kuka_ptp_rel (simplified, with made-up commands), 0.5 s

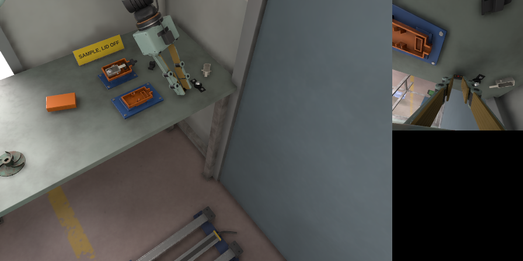R joints -35 67 75 -39 55 -45, 859 362 37, 17 -52 -84, 95 31 1, 27. Torso joints 224. Camera 403 -267 835, 38 44 -81, 80 -59 6

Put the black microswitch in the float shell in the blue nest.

PTP_REL {A1 8.78, A2 -4.44, A3 5.29, A4 27.56, A5 -13.29, A6 -9.68}
GRIP(22.4)
